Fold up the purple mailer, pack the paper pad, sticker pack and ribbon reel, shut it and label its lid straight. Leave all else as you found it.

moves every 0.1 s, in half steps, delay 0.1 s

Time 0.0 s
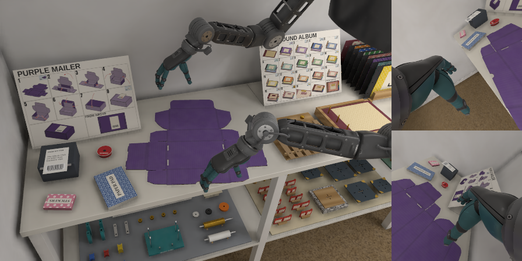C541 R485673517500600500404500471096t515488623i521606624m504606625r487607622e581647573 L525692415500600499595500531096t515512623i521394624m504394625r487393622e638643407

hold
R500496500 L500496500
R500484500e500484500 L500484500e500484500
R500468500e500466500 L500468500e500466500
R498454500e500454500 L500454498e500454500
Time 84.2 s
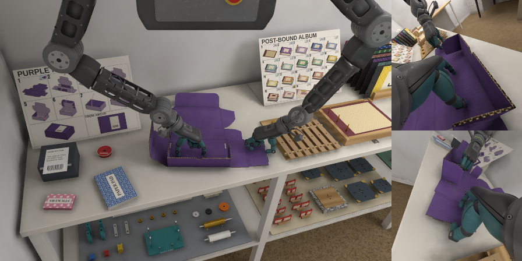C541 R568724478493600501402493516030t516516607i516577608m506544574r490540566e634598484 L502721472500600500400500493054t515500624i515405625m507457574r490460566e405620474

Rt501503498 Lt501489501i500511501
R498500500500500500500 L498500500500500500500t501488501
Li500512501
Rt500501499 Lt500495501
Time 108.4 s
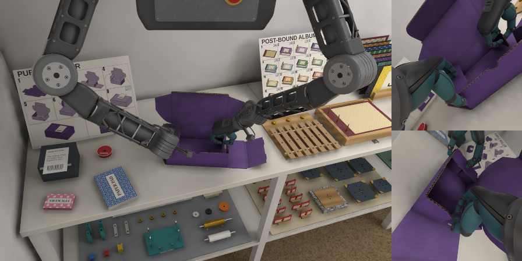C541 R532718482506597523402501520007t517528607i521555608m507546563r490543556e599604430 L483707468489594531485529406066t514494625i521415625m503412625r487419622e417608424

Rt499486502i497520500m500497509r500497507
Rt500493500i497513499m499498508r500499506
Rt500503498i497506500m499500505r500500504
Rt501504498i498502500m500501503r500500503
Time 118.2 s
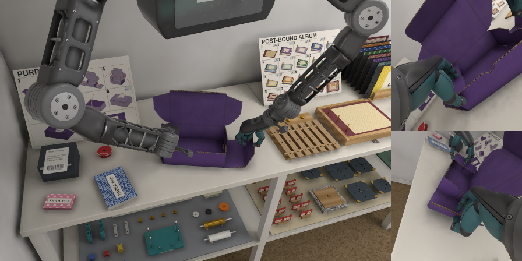C541 R556715476500600500402500521005t517532607i518561608m506543574r490540566e625590484 L483707468488594531485529406060t514493624i521420626m504416625r487423622e426608395

Rt500500499i501495500 Lt501493500i500504499m500505500r500502500
Rt500499500i501495500r500500501 Lt501493499i500505499m500505500r500504500
Ri501495500 Lt501492499i500505499m500505500
Rt500501500i500499499 Lt501494500i500504500m500505500r500504500
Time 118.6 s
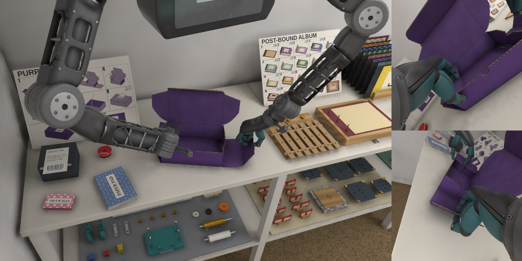C541 R556715476500600500402500521002t517532606i519555608m506543574r490540566e625590484 L483707468488594531485529406050t515487624i521424625m504420625r487426622e426608395

Rt501506498i501497497m500500498r500500498 Lt500496500m500505500
Rt501511495i501493494m500500497r500500497 Lt500497500i500501500
Rt502515492i502488492m500500497r500500497 Lt500498500
Rm500500497r500500497 Lt501499500i500499500
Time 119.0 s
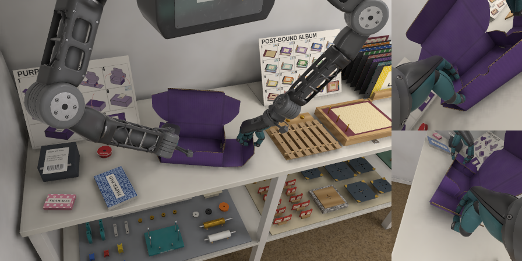C541 R556715476500600500402500521000t517534606i519553606m506543572r490540564e625590484 L483707468488594531485530406048t515487624i521426625m504422625r487429622e426608395

R500500500t502515492i503487493m500500497r500500497 Lm500503500
Rm500500497e502504517 Lt501500500
Rm500500497r500500497e505508534
Rt502516491i503488492m500500497e504510543
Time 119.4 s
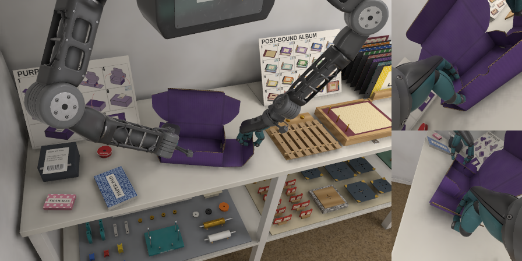C541 R556715476500600500402500521000t517535607i519552607m506543569r490541561e626591488 L483707468488594531485530406049t515488624i521425625m504422625r487429622e426608395

Re502510544 Li500499500
Rm500500497r500501497e501510546
Re499512545
R503500499e496512546
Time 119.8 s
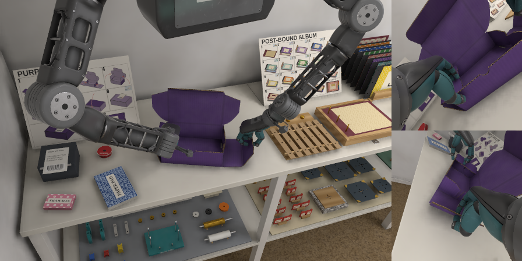C541 R556715476500600500402500521000t517535607i519552607m507543566r490541559e626592495 L483707468488594531485530406050t515488624i521425625m504422625r487429622e427608395

R496488500i503487491m500501498r500501499e498506542
R481466501e506494528
R463454501498500495500e510488507
R450454501498500487500
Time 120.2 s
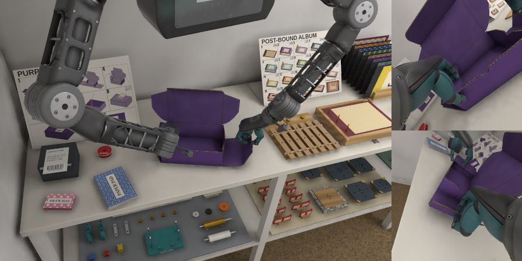C541 R554712476500600500402500521000t517535606i519551607m507545563r490542556e626593503 L483707468488594531485530406050t515488624i521425625m504422625r487429622e426608395

R439460504497502480500i502490493r500501499
R429470505495502475500
R419480503494500469500 Lt500499500i500496500m500496500r500490500
R416494501492498468500
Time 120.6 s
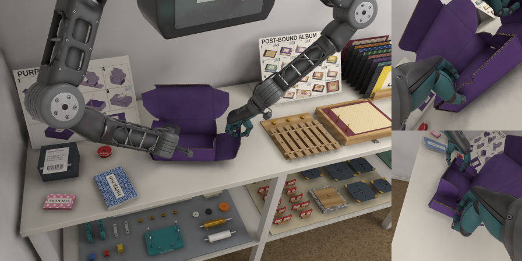C541 R541703477516599497404516521000t517535607i520550606m507545563r490543555e622599503 L483707468488594531485529406048t515488624i521424625m504424625r487429622e427608395

R423506500493498471500 Lt500499500i500496500
R450508501494500481500
hold
hold
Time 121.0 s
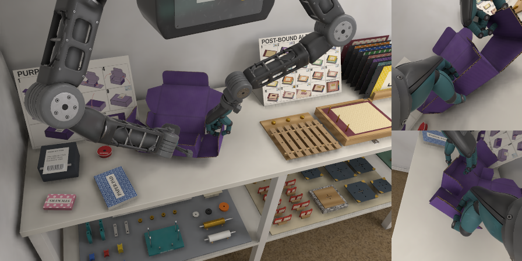C541 R528703477532594493408533519000t517536606i520551607m507545563r490543555e613609501 L483707468488594531485529405052t515487624i521420625m504420625r487419622e427608395

hold
R500500500
L498496499
L499476497
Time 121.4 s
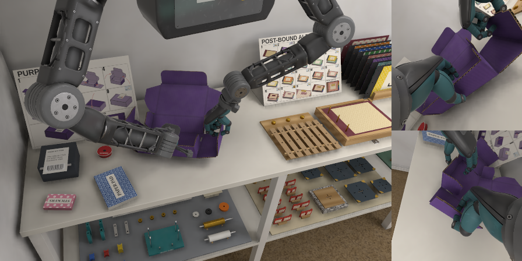C541 R528703477532594493408533520000t517536606i520551607m507545563r490543555e613609501 L483707468488594531485529405052t515487624i521420625m504420625r487419622e427608395

L499454493
L498442490
L497440489
L498442492
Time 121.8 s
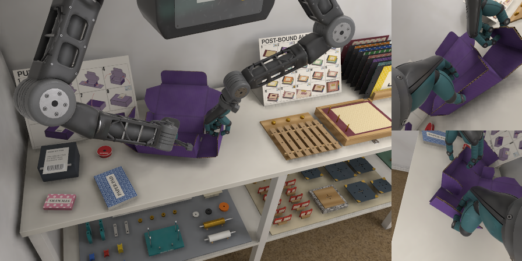C541 R528703477532594493408533520000t517536606i520551607m507545563r490543555e613609501 L483696466488594531485529405052t515487624i521420625m504420625r487419622e422602390

R504500502500498500500 L501446494
R525502513502494505500 L508466506496496498500
R547504527502488513500 L514490521494492494500
R562506537501484514500 L518502530492488494500
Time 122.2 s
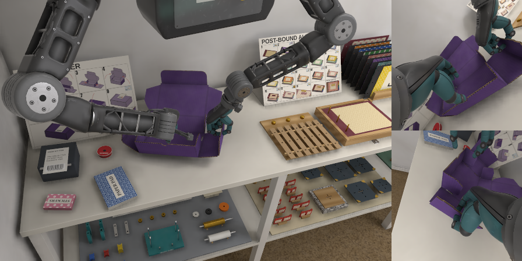C541 R533704480528596495405528516000t517536606i520551607m507545563r490543555e617605505 L484689467489595528488527404052t515487624i521420625m504420625r487419622e422599388

R559506538501482514500 L517502532491488495500
R553506542501482514500 L516502529491490495500
R546506549501480514500 L517502527492490494500
R535508557500480513500 L516502529491488495500
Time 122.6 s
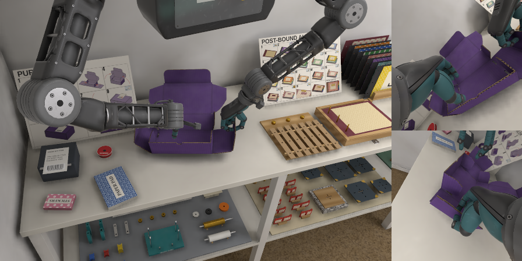C541 R544705489518598500402518502000t518536606i520551607m507545563r490543555e624595515 L487689473491597521497521402052t515487624i521420625m504420625r487419622e429602388

R527510560499480511500 L516502529491488495500
R521512563498478508500 L518504530491490495500
R515512565498478508500 L516504529491490495500
R515512565500478509500 L516502529492490494500
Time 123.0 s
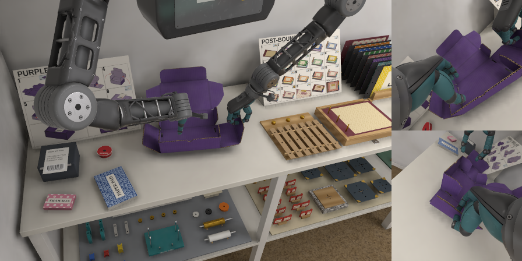C541 R548707502510599501401510486000t518536606i520551607m507545563r490543555e624590527 L491690479493599514506514401052t515487624i521420625m504420625r487419622e436606390

R516512563500478509500 L515502526492490494500
R515512565498478508500 L515502528491488495500
R515512565499480506500 L515502531491488495500
R513514543499488506500 L518502530491490495500
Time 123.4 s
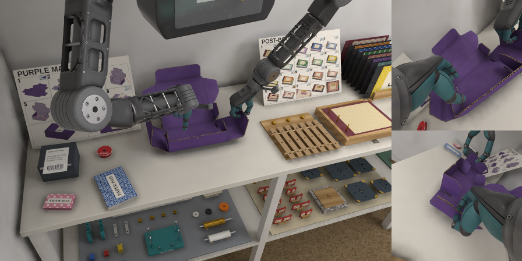C541 R551709514504600501404504472000t518536606i520551607m507545563r490543555e622588537 L494691484495600508514509401052t515487624i521420625m504420625r487419622e441609392

R509518518498494504500 L517502527491490495500
R504520502496498503500 L515502526492488494500
R501518507498500504500 L513502527492490494500
R501512503 L509502516495494497500
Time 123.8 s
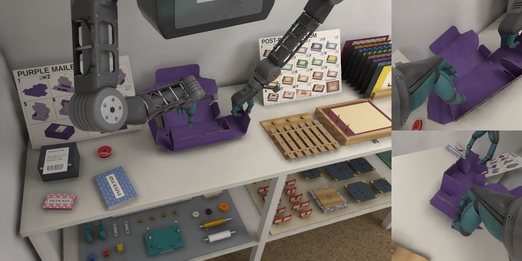C541 R552713518501600500405501468000t518536606i520551607m507545563r490543555e619588542 L497691490499600502522502402052t515487624i521420625m504420625r487419622e449612396

hold
L500500500
hold
hold
hold
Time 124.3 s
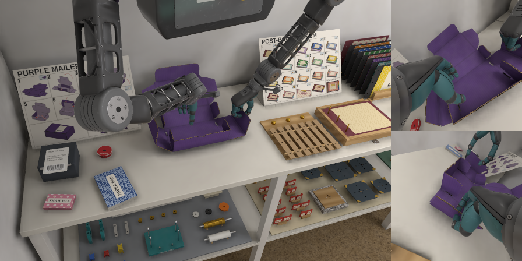C541 R552714518500600500405500468000t518536606i520551607m507545562r490543555e618589542 L498691491500600500523500403052t515487624i521420625m504420625r487419622e452614397

L497500501
L496500500
hold
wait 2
L499532515
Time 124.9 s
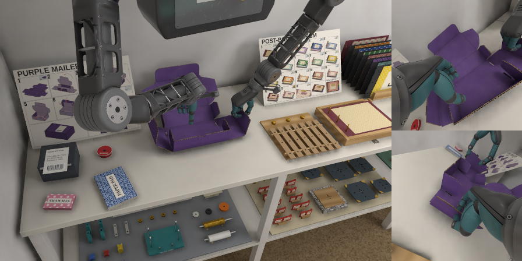C541 R552714518500600500405500468000t518536606i520551607m507545562r490543555e618589542 L498691491500600500523500403052t515487624i521420625m504420625r487419622e451614397

L495566531500502500500
L494582537500504500500
L494582528
L495584518e505526546
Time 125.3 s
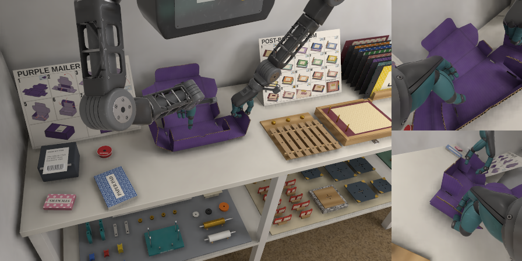C541 R552714518500600500405500468000t518536606i520551607m507545562r490543555e618589542 L497705496500600500521500402052t515487625i521420625m504420625r487419622e453619406

L498582508e506522544
L500564500
L500540500
L498524499
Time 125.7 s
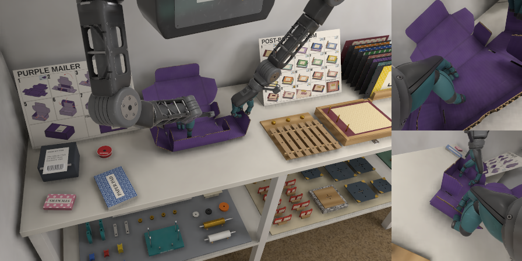C541 R552714518500600500405500468000t518536606i520551607m507545562r490543555e618589542 L497720498500600500521500402052t515487624i521420625m504420625r487419622e455623413

L500518500
L499518497
L499522497t500499500i500499501
Rt502515490i502490494 Lt500498500i501498501m500498501
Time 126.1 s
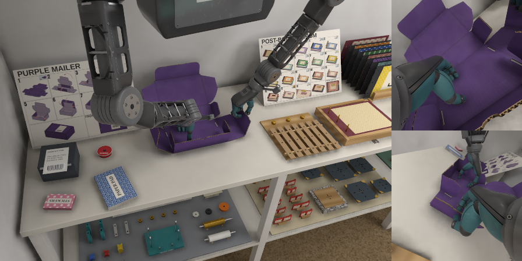C541 R552714518500600500405500468000t518536606i520550607m507545562r490543555e618589542 L497721499500600500521500402052t515488624i520421625m504421624r487419622e455623414

Lt500497500i501497501m500497501
Lt501496500i501496501m500496502
Lt501495500i502495501
R500498500 Lm501495502
R492490498500504500500 Lt501494500i502494501
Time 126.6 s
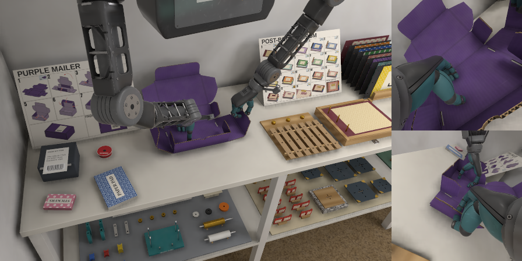C541 R552714518500600500405500468000t518535606i519550607m507545562r490543555e618589542 L497721499501600501522501402052t514489624i520422625m504422624r487419622e455623414

R480480494500508500500 Lm500495502
R469470490501506498500 Lt501494500i502493501m500494502
R459462487501502494500 Lt501493500
R448460484502502488500t502517489i502493494
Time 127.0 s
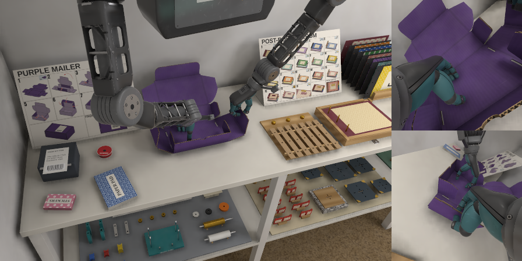C541 R549711517501600501404501471000t518534607i520548606m507546562r490543555e619588541 L497721499500600501522501402052t514489624i521421625m504421625r487419622e455623414

R439462479506502480500m500499501 Lt502493501i502493501m500494502
R431468477507500474500
R427476475507500474500 Lt502493501
R429488476505500478500 Lm501494502
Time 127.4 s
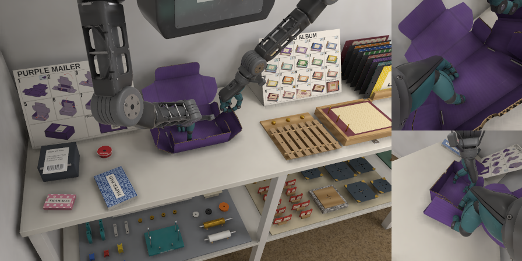C541 R537703514518598506406519472000t518534608i519549607m507546562r490544556e612593547 L497721499500600501522501402052t514487625i521420626m504420625r487419622e455623413

R435500477505500482500i502491493 L497524496
R457504486503500490500 Lt503493500
Ri503488491
Lt502494499
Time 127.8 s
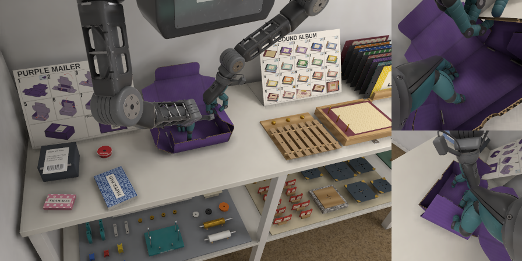C541 R527702510529595509409530473000t518534607i519552609m507546563r490544556e604601547 L497721498500600501522500402052t515487625i522419626m504420625r487419622e455623413

Li500495500
R504504502498500504500t501513493i502490493
R527500512493500517500t500504498i501496498 Li500496500
R556496523489502530500t500498501i500501500m500501500
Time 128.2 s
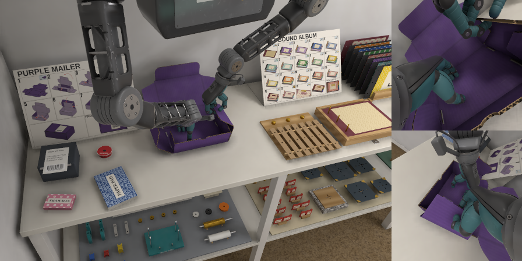C541 R527702510528596509408530473000t518535606i519552609m507546563r490544556e604600547 L497721498500600501521501402053t515487624i522419626m504419625r487419622e455623413

R573494529489502533500t500496501i499503500m500501500
R567492527491500529500t500493502i499505500r500500501 Lt503494500
R561486521492500523500t498484501i497519499m500500502r500498505
R554482517493500517500t497479501i498519498m500499506r500497506 Li499497501
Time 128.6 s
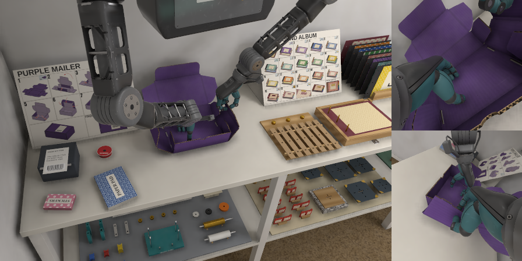C541 R540700515506600502404506472007t518529608i518556610m507546563r490543556e619584545 L497721498500600501521501402053t515487624i522419625m504419625r487419622e455623413

R536474513t498487501i498517498m500497508r500497507 Lm501495503
R515470510498502504500m500498507r500499505
R474480523504508502500t501503498m500499506r500500504 Li500497500
R439494538508516502500t501504498
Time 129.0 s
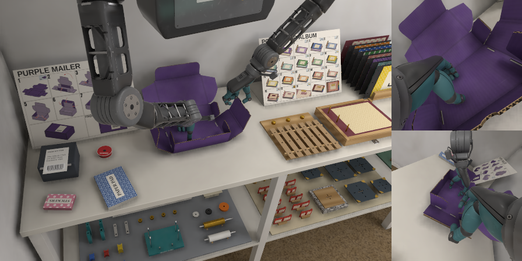C541 R545695517500600500404500473032t516513609i516576608m507544571r490540564e623578544 L497721499500600502521502402052t515486624i521420626m504420625r487419622e455623413

R421504546511520501500r500500502 Lm501494502
R423512547511520501500t500502499
R440536541508516502500
R461560531506508501500
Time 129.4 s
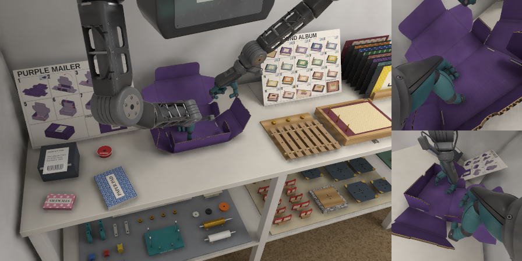C541 R530696527499600507401500486028t516517607i516576608m507544574r490540566e618589542 L497721499500600501521501402052t515486624i521419626m504420625r487419622e455623413

R482560517 Li499498499
R494546508
R502536501 Lm500493502
R503532499 Li500501500
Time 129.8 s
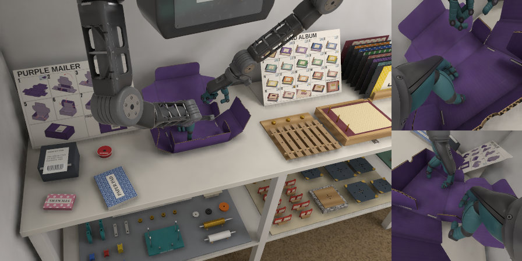C541 R526708530499600509401500488028t516518606i516576608m507544574r490540566e613597540 L497721499500600501521501402053t515487624i520417625m504420625r487419622e455623414

R500520500 Li501502500
hold
R502500501500502500500 Li501503501
Lm500493503
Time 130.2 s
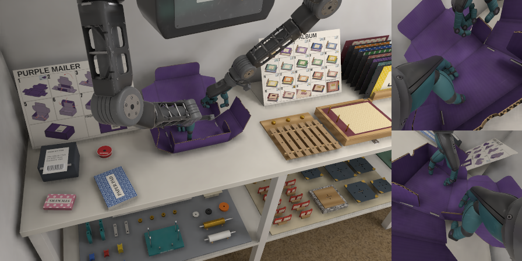C541 R526711530499600509401500488028t516518606i516576608m507544574r490540566e612598539 L497721499500600500521500402052t515487624i521418625m504420625r487419622e455623414

R502500501500500500500
Li500503500
Lm500492503
hold
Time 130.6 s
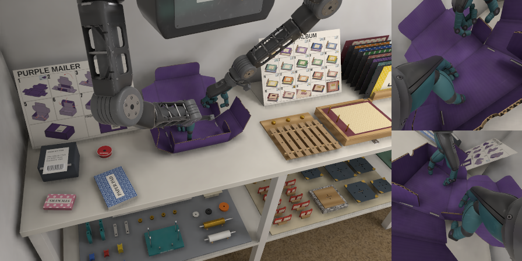C541 R526711530499600509401500489028t516518606i516576608m507544574r490540566e612598539 L497721499500600501521501402052t515487624i521419625m504421625r487419622e455623414

hold
hold
R502498501 Lm500491503
Li500503500
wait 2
Rt500505500i500495500 Lm500490503
Li500504500
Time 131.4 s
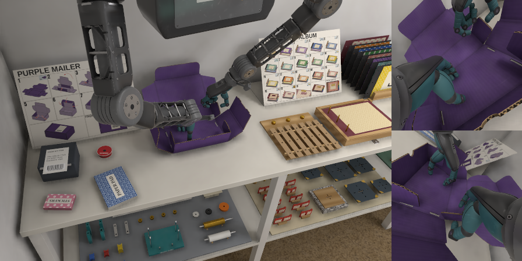C541 R526711530499600509401500489026t516518606i516575608m507544574r490540566e613598539 L497721499500600501521501402052t515487624i521419625m504421625r487419622e455623414

Ri501495500
Ri501495500
Ri501495500 Lm501489503
Rt500498500i500495500
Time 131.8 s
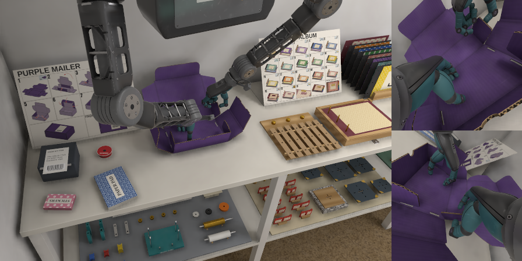C541 R526711530499600509401500489019t516523606i517569608m507544574r490540566e613598539 L497721499500600501521501402052t515487624i521419625m504420625r487419622e455623414

Rt500496500i500495500
Ri501495500
Ri501495500 Li500505500
Ri501495500 Lt502493501m500488503
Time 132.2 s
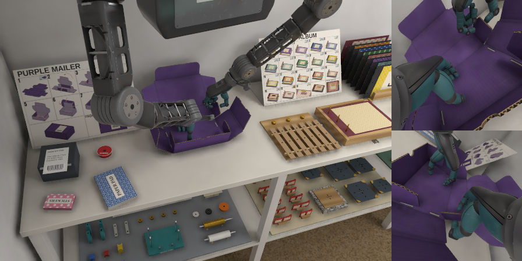C541 R526711530499600509401500489019t516519606i518562608m507544574r490540566e613598539 L497721499500600501521501402052t515487624i521419625m504420625r487419622e455623414

Ri500495500
Ri500495500
Ri500495500 Lt502494500
Ri501495500
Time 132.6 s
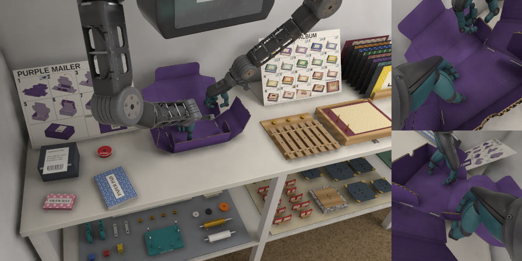C541 R526711530499600509401500489017t516519606i518557608m507544574r490540566e613598539 L497721499500600500521500402050t515486625i521422626m504420625r487419622e455623414

Ri501495500 Li500501500
Rt500503500i500498499 Lt502495499i499500500
Rt501508498i501495496m500500498r500500498
Rt501505500i500498500m499500500r501500500 Li499499500
